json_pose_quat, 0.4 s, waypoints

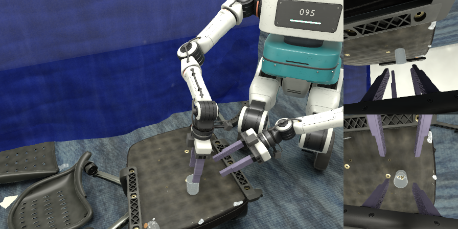R 574 -235 399, 8 -12 -99, 86 50 0, 66. L 514 -162 401, 55 -70 -45, 79 62 1, 66. Camera 1304 69 1220, -72 -38 -59, -43 90 -4
{"right": {"position": [0.574, -0.235, 0.399], "rotation": [0.063, 0.497, 0.865, -0.033], "gripper": 0.066}, "left": {"position": [0.514, -0.162, 0.401], "rotation": [0.474, 0.374, 0.764, -0.228], "gripper": 0.066}}

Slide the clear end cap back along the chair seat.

{"right": {"position": [0.577, -0.239, 0.342], "rotation": [0.062, 0.497, 0.865, -0.033]}, "left": {"position": [0.514, -0.162, 0.402], "rotation": [0.474, 0.374, 0.763, -0.229]}}
